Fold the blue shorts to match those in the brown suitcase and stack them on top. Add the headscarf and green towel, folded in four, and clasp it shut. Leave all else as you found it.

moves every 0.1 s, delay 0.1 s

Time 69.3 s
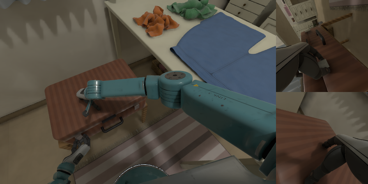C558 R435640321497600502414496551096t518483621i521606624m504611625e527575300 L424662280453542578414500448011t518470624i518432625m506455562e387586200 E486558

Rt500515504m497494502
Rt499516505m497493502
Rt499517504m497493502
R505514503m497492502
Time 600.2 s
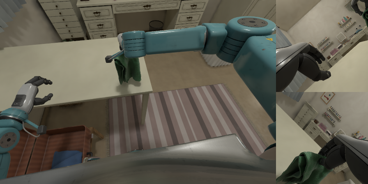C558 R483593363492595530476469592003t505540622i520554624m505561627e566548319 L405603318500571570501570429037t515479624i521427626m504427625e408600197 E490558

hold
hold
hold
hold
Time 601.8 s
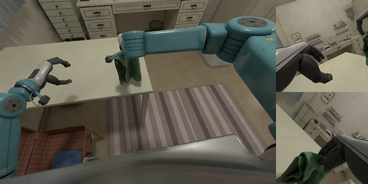C558 R483593363492595530476469592003t505540622i520554624m505561627e566548319 L424596336536576554512554417056t515489624i521418626m504418626e406605223 E490558

L517493519495504489500t500502500i500498500m500498500
L517493519495505490500t500506500i500494500m500494500
L518494518495504490500t500502500i500498500m500498500
L519495517495503489500t500506500i500495500m500495500
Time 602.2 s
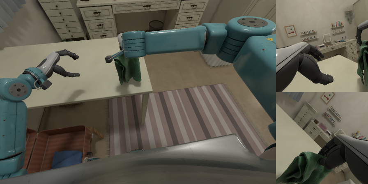C558 R483593363492595530476469592003t505540622i520554624m505561627e566548319 L433593345553572545515544411066t515494625i521412626m504412626e407604238 E490558

L520496516496503489500t500503500i500498500m500497500
L521498515497502489500t500504500i500496500m500496500
L522501514497502489500t500503500m500497500
L522501513496501488500t500503500i500497500m500497500
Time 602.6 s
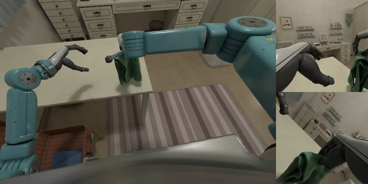C558 R483593363492595530476469592003t505540622i520554624m505561627e566548319 L443592351566565538518536408074t515498625i521408626m504408626e412604246 E490558

L521500512497501489500
L513501507498501494500e513503508
L504500503e507502503
Le502501500
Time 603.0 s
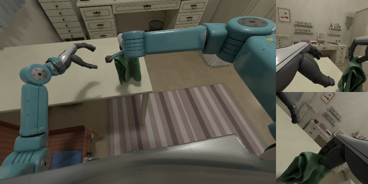C558 R483593363492595530476469592003t505540622i520554624m505561627e566548319 L449592354573559535520531407078t515500625i521407626m504407626e417605250 E490558

hold
hold
hold
Re501517497
Re501535493
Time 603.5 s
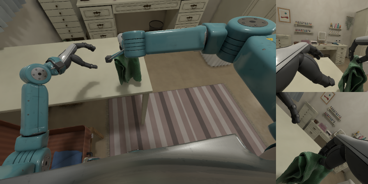C558 R483593363492595530476469592003t505540622i520554624m505561627e567550319 L449592354573559536520531407078t515500625i521407626m504407626e417605250 E490558

Rt514535482e499543490
R500500500e495543487
Re492542485
Re489540483
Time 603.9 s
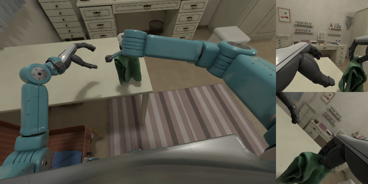C558 R483593363492595530476469592003t505540622i520554624m505561627e566564315 L449592354573559535520531407078t515500625i521407626m504407626e417605250 E490558

Re485539480
Re482537478
Re479534476
Re475531474
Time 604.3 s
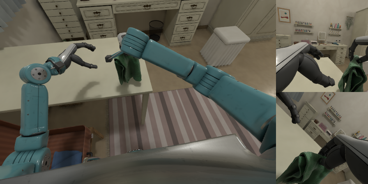C558 R483593363492595530476469592003t505540622i520554624m505561627e560580307 L449592354573559536520531407078t515500625i521407626m504407626e417605250 E490558

Re472528473
Re469525471
Re467520470
Re470514473
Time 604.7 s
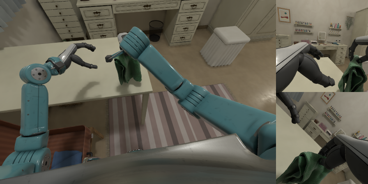C558 R483593363492595530476469592003t505540622i520554624m505561627e544595292 L449592354573559535520531407078t515500625i521407626m504407626e417605250 E490558

R500500500
hold
hold
hold
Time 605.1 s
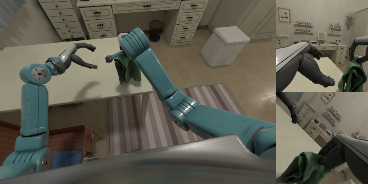C558 R483593363492595530476469592003t505540622i520554624m505561627e540596289 L449592354573559535520531407078t515500625i521407626m504407626e417605250 E490558

hold
hold
hold
hold
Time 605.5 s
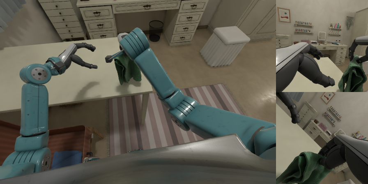C558 R483593363492595530476469592003t505540622i520554624m505561627e540596289 L449592354573559535520531407078t515500625i521407626m504407626e417605250 E490558

hold
hold
hold
hold
hold
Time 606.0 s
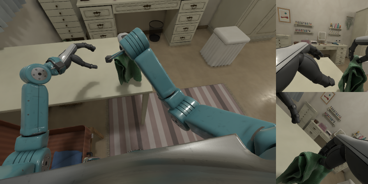C558 R483593363492595530476469592003t505540622i520554624m505561627e540596289 L449592354573559535520531407078t515500625i521407626m504407626e417605250 E490558

R500500506500502501500 L495503495502500503500i500499500
R500500512501504501500e504494510 L490505490504500507500t501492501i499504501m500503500
R500500514501506501500e508491515 L488506488505500510500t500499500i500501500m500502500
R501500515501506502500e508489515 L488506488506501510500t500497500i500503500m500505500
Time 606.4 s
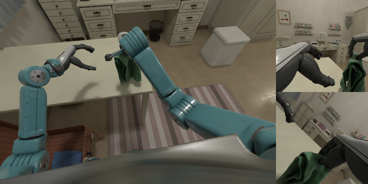C558 R483593366492595531479468592003t505540622i520554624m505561627e541595291 L447593352570561537519534408076t515499625i521407626m504407626e416605248 E490558

R500499515501506502500e507489514 L488506488505501510500t500499499i500501499m500504500
R500499514501505502500i500478489e506489514 L488506488505501510500i500502500m500505500
R500500514501505501500e505489513 L488507489505501509500t500497500i500503500m500504500
R501500515501506501500e504488512 L488506489505500509500t500495500i500504500m500505500
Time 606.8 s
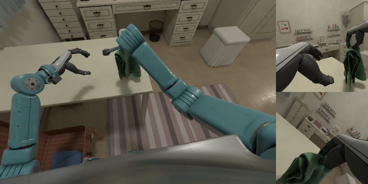C558 R483593373493594533489466594003t504540622i520553624m505561627e544589298 L440596347559569542511545411068t515495624i521410626m504413626e410605239 E490558

R501500515501506502500e499490509 L488506488505500510500t500495500
R500500514501505502500e495493505 L488507488505501510500t500496500i500503500m500503500
R499500513501505502500e495493505 L490509488506500509500t500497500i500504500
R499501512501506502500e496492506 L492511487506499508500t500497500i500504500m500502500
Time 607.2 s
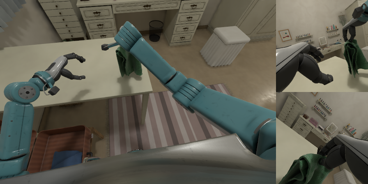C558 R484593378494594534497465594002t504540622i520553624m505561627e544586301 L435599343550573547504552415060t515490624i521414626m504417626e407605233 E490558

R500501512501506502500e497492506 L494513487506498508500i500504500
R499501512501506503500e497492505 L494513487507498508500t500492499i500504499m500504499
R499502512501506503500e496491505 L494513486507498508500t500499500i500501500m500502500
R499502512501506503500e496491505 L494513486506498508500t500495500i500504500m500503500
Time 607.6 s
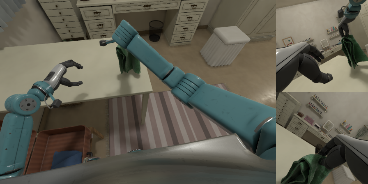C558 R483593384494593536506464593002t504540622i520553624m506561627e542582303 L432604337540573555499560420052t515487624i521419625m504419625e407605224 E490558

R499501512501506502500e495490505 L494514487506498508500t501488499i500509499m500505499
R499502512501506502500e494490505 L494514487507498508500t500499500i500503500m500502500
R499502512501506503500e494490505 L494514486507498508500
R500502512501506503500e494490505 L494514486506498508500t499505501i500498501m500500501
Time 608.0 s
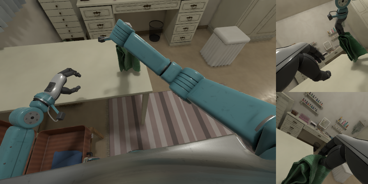C558 R483595390494592538517463591002t503540622i520552624m506561627e539577306 L429611331528571564493568427040t516479624i521425625m504423625e405604211 E490558

R500501512501506503500m499482492e493489505 L494514487506498508500
R499502511501505502500e493489504 L494514487506498507500i500501500
R499506506500504502500e496493502 L496513489506498505500
R500510502500503501500t517535482i499479488e500498501 L498512491505499503500
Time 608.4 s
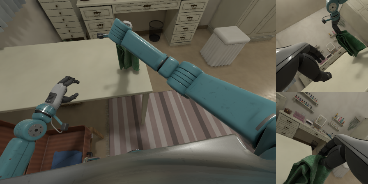C558 R483596395493592540526463589001t502540621i520552624m504561627e536573308 L426616326518568571488574434044t515483625i521424626m504424626e402600204 E490558

R501515498e504502501 L500511492503499502500
R501517496m501482491e507503500 L501510493502500500500
R501511497i498480489e505502500 L501506495
Re502500500
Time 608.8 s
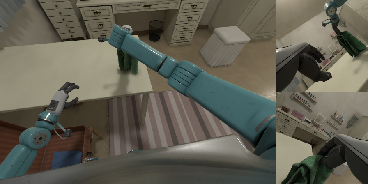C558 R483602394494591540528463589001t502540621i522551623m503561627e538574308 L426620322517564575487577437044t515483625i521424626m504424626e398596203 E490558

L500501500500500500500
hold
hold
hold
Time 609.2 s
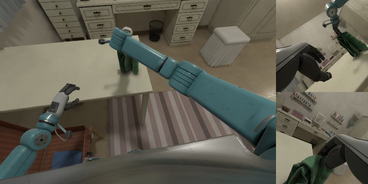C558 R483602394494591540528463589001t502540621i521551623m503561627e538574308 L426621322517564575487577437044t515483625i521424626m504424626e398596203 E490558

hold
hold
hold
hold
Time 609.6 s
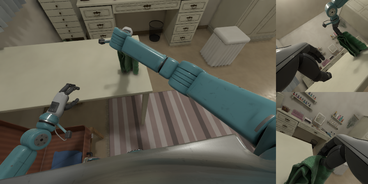C558 R483602394494591540528463589001t502540621i521551623m503561627e538574308 L425621322517564575487577437044t515483625i521424626m504424626e398596203 E490558

hold
hold
hold
hold
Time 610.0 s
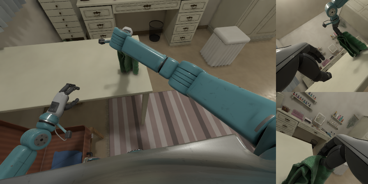C558 R483602394494591540528463589001t502540621i521551623m503561627e538574308 L425621322517564575487577437044t515483625i521424626m504424626e398596203 E490558

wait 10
R501502494501500500500
R502505488
R503507485501499501500
R502506486502499501500
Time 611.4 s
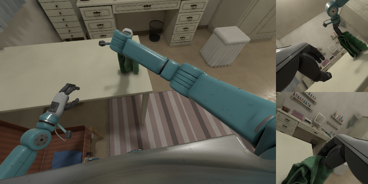C558 R484603390493591541527462589001t502540621i521551624m503561627e541578307 L425621322517564575487577437044t515483625i521424626m504424626e398596203 E490558

R502506486
R502507485501500500500
R503507486502500500500
R502508487502499500500
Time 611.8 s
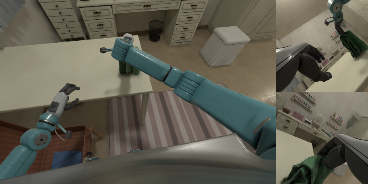C558 R485606384492590543527460588001t502540621i521551624m503561627e545583304 L426621322517564575487577437044t515483625i521424626m504424626e398596203 E490558

R502509488502499500500
R502510488502499500500
R502510487503499500500
R502509487503500500500
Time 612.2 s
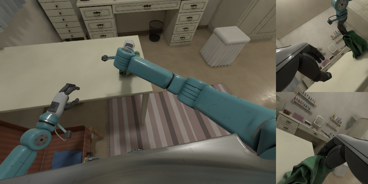C558 R485610380492589545526458587001t502540621i521551624m503561627e548586302 L425621322517564575487577437044t515483625i521424626m504424626e398596203 E490558

R502509488503500500500
R502510488503499500500e508506495
R502510488
R502510488502499500500
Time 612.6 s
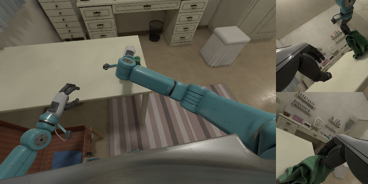C558 R486614374491586550525453585001t502540621i521551624m503561627e552591298 L426621322517564575487577437044t515483625i521424626m504424626e398596203 E490558

R502510488503499500500
R502510488503499500500
R502511488503499499500
R502511489503499499500
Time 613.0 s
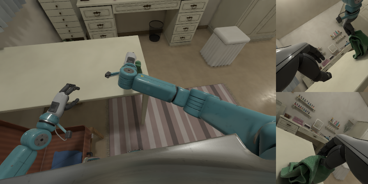C558 R487619369490584553524450583001t502541621i521551624m503561627e555594295 L425621322517564575487577437044t515483625i521424626m504424626e398596203 E490558

R502512489503499499500
R501512489503499500500
R501511489502498500500
R502511489502498500500
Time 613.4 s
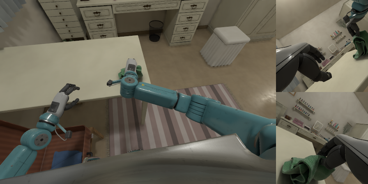C558 R488624364490582556522446582001t502541621i521551624m503561627e557597291 L425621322517564575487577437044t515483625i521424626m504424626e398596203 E490558

R502512490503499500500i498479489
R502511490503499499500
R501507493
Rt517535482
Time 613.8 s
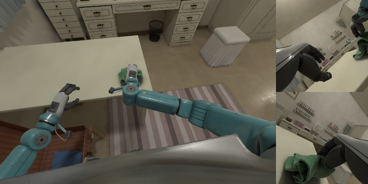C558 R489628360490580559520444580001t502541621i521551624m503561627e558599289 L425621322517564575487577437044t515483625i521424626m504424626e398596203 E490558

hold
hold
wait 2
R501504496502499500500
R502508492504498499500e505502498
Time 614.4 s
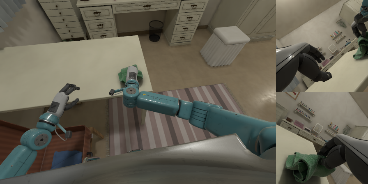C558 R489629359490579560519442579000t503541621i522551624m503561627e559600288 L426621322517564575487577437044t515483625i521424626m504424626e398596203 E490558

R502511490504498499500
R502511491504498499500m502481490
R502511490504498499500
R502510490504498499500
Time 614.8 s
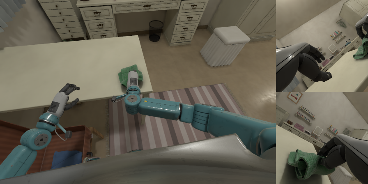C558 R490633355489576565516437576000t503541621i522551624m504562627e561601286 L425621322517564575487577437044t515483625i521424626m504424626e398596203 E490558

R501511490504498499500
R501511491504498498500
R501511491505497498500
R502511491505497498500
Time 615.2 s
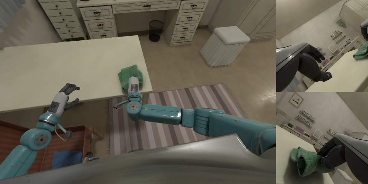C558 R490638351489572569512432573000t503541621i522551624m504562627e562603283 L426621322517564575487577437044t515483625i521424626m504424626e398596203 E490558

R502511491505498498500
R501511491505498499500i497479488
R501512491505497498500
R501512491506497498500m501480490
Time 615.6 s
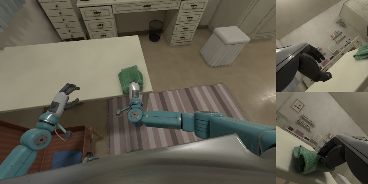C558 R491642348488567574508427568000t504542621i522552624m504562628e562604281 L425621322517564575487577437044t515483625i521424626m504424626e398596203 E490558

R502512492506497498500
R501511492505498498500
R501507495
R500503498501499500500
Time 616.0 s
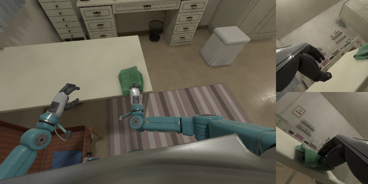C558 R491646345487562578504422562000t504542621i522552624m506562628e562605279 L425621322517564575487577437044t515483625i521424626m504424626e398596203 E490558

R500501500500499500500
hold
Rt515534482
R501498496t513524490i498486493m498485493
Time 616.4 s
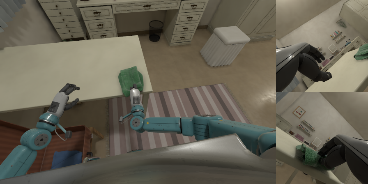C558 R491647345487561578504422562000t504542621i522552624m506562628e562605279 L425621322517564575487577437044t515483625i521424626m504424626e398596203 E490558

R503497492t512508499i499497498m498491496
R504497491500498499500t511490503i499510501m498501498
R503497491501497498500t512494503i498506501m499495497e511498502
R504498491501495498500t513490502i498510500m499500497
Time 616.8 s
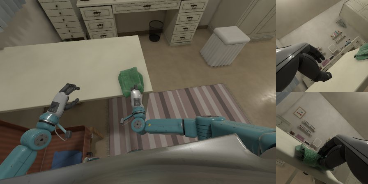C558 R493645342486562577502422563009t508536624i522558625m504563627e564606278 L425621322517564575487577437044t515483625i521424626m504424626e398596203 E490558

R504498491501493498500t508496501i499504500m500498498
R505498491502493498500t506491500i500509500m500506499
R505498491502493498500t501497500i501502500m500503500
R506499492501493498500t497494500i501505500m500508501
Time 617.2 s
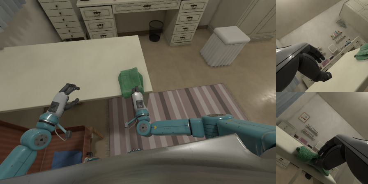C558 R494644337480560577492421560023t520527625i521567626m504564624e572604279 L425621322517564575487577437044t515483625i521424626m504424626e398596203 E490558

R508498493501494498500t496499500i500501500m500503501
R508498494501494499500t497494500i500506500m500508501
R508498494501494499500t498499499i500501500m500502500
R508497494500494499500t499494500i500506500m500506500
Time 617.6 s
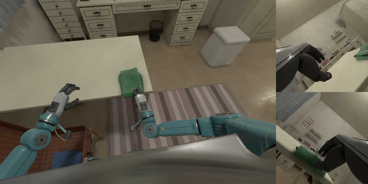C558 R497644335475560576486420558031t516524625i521570625m504570626e577603279 L425621322517564575487577437044t515483625i521424626m504424626e398596203 E490558

R508497494500495499500t499499500i500501500m500501500
R508498494501495500500t500495500i500505500m500505500
R508498494501494500500
R508498494501494499500
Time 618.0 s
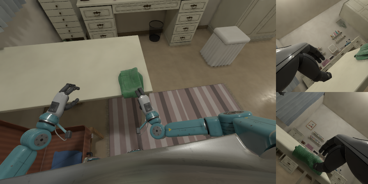C558 R501642331468560574480420556040t515519625i521574626m504575625e585599280 L426621322517564575487577437044t515483625i521424626m504424626e398596203 E490558

R508497494501495499500
R509497494501495499500
R508498494501494499500t500499500i500501500
R508498494501494499500
